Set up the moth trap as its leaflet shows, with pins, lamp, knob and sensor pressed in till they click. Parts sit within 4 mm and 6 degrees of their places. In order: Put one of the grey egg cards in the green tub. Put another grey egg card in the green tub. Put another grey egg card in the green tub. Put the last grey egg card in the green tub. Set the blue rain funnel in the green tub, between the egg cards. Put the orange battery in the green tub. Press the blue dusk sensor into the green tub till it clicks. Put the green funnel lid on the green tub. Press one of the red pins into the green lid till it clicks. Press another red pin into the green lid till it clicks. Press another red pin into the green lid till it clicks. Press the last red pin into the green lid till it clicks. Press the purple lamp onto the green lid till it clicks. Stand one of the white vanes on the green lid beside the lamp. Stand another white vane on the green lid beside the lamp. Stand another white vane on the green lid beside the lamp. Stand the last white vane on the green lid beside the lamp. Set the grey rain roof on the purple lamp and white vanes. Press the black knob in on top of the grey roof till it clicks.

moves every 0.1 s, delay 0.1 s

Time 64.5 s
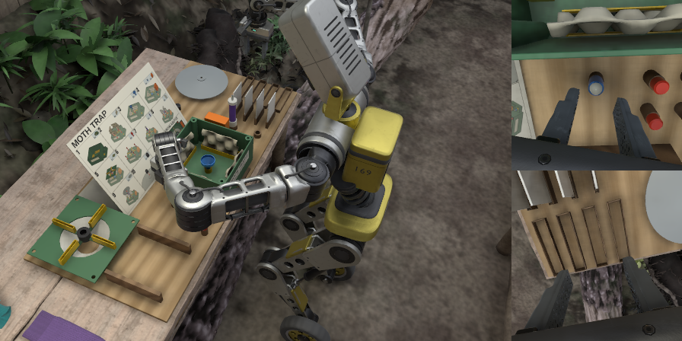C549 R508770615500600500408500539055e580722617 L446803478500600500579500439038e472732413

L500502500
hold
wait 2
L500510501
L500521502
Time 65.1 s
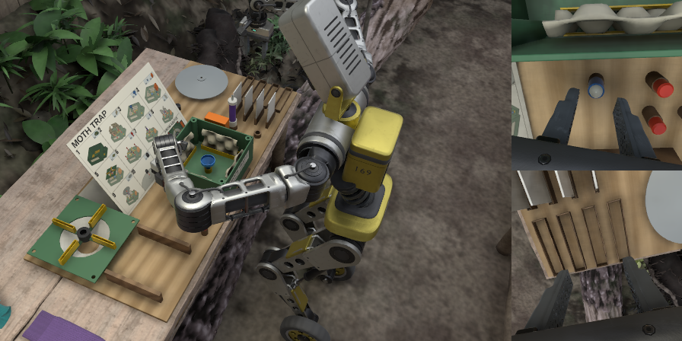C549 R508770615500600500408500539055e580722616 L446805478500600500579500439038e472733413

L500524501
L500520500
L500512500
hold
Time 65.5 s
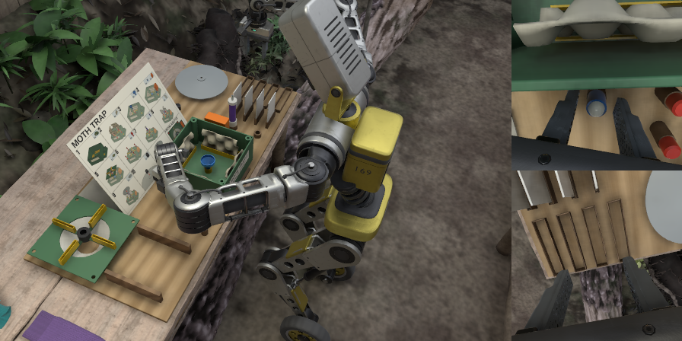C549 R508770615500600500408500539055e580722616 L446813479500600500579500439038e471737415

hold
L500500500500500500462
hold
hold
hold
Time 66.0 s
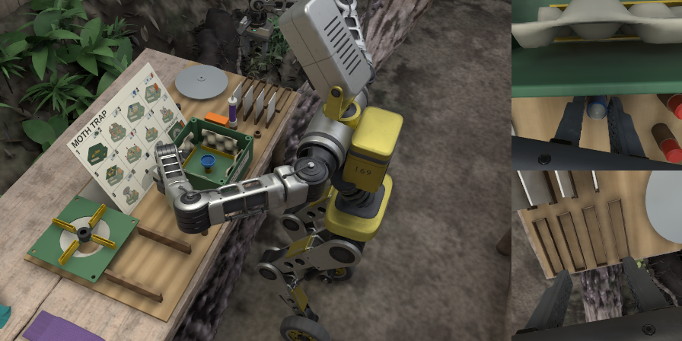C549 R508770615500600500408500539055e580722616 L445813479500600500579500439019e471737415

L500497500
L500484500
L501468501e502485496
L503455503e502477498
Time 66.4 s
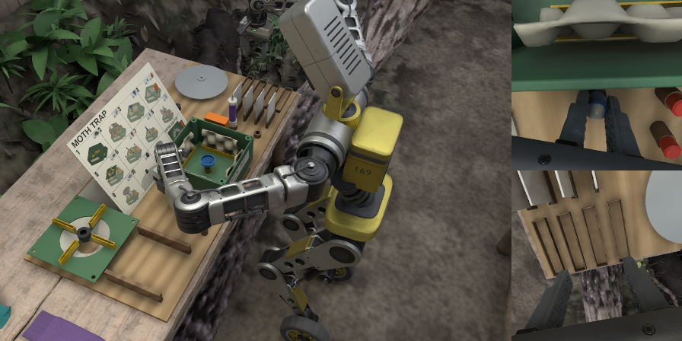C549 R508770615500600500408500539055e580722616 L446809479500600500579500439019e472734414

L505449507
L510450514
R500499500500499500500 L516454522500502499500
R500500500 L523465531500504500500
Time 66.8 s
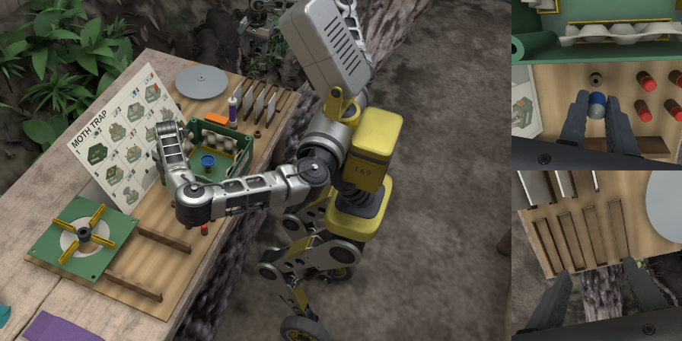C549 R508770615500600500408500539055e580723616 L449787483500600500579500439019e472724416

L528476538499505500500
L531487542499505500500
L533494544500505500500
L533497545501506500500e495491540
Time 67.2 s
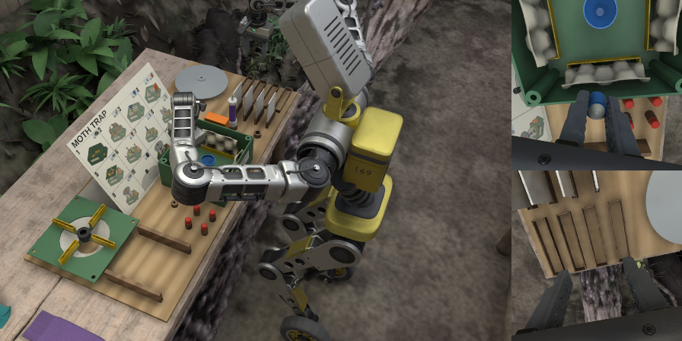C549 R508770615500600500408500538055e580723616 L462778500500600499574500433019e469720430

L533498545501506499500
L533498544500505499500
L533498544500505500500
L533498545501506500500
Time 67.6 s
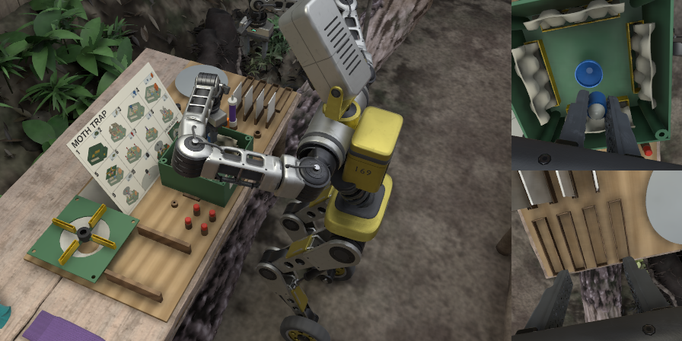C549 R508770615500600500408500538055e580722616 L477777519500600499568499427019e469717450

L532501544501506500500
L530512541501505500500
L527524537501504500500
L520537527500503500500
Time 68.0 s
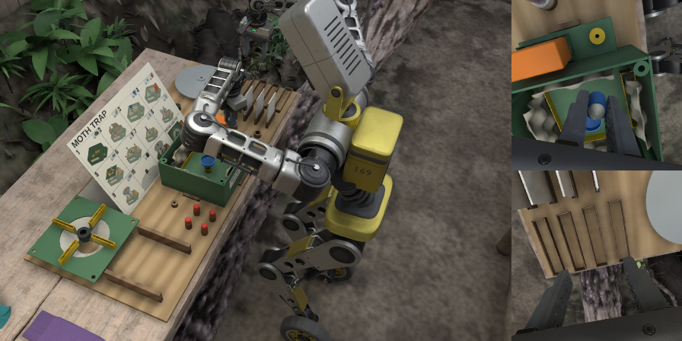C549 R508770615500600500408500538055e580722616 L492780537500600500562500422019e474720469

L513545518
L507542509e503520514
L503532503501500500500e501513506
L500517500
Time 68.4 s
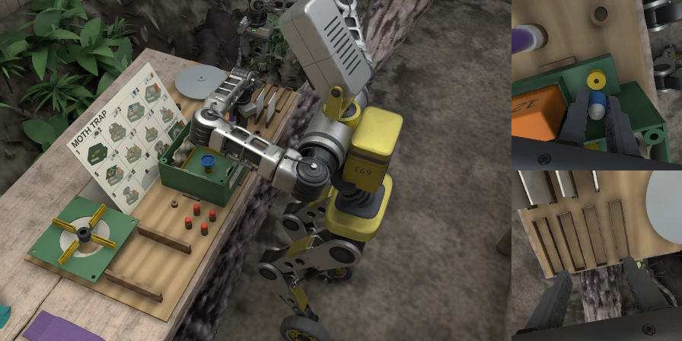C549 R508770615500600500408500538055e580722616 L497798543500600499561499421019e476728477

hold
hold
hold
L500504500
L500509501
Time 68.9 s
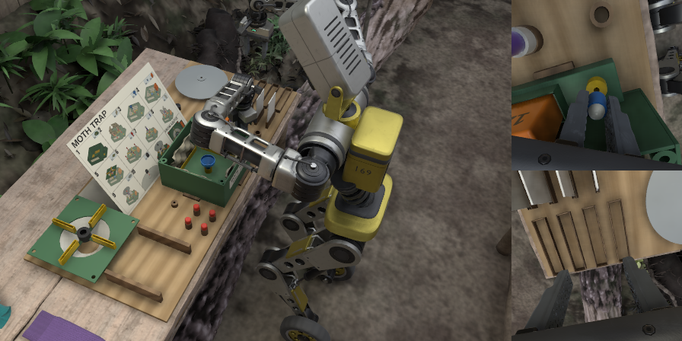C549 R508770615500600500408500538055e580722616 L497800543500600500561500420019e476729477

L500511501
L500510500
L500509500
L500510500
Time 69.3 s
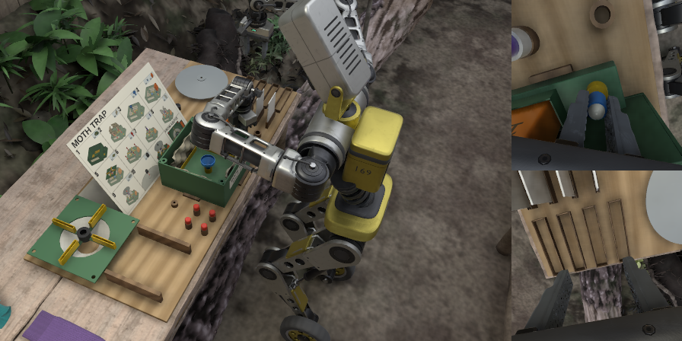C549 R508770615500600500408500538055e580722616 L497805544500600500561500420019e476732477

L500511500
L500514500
hold
L500512500
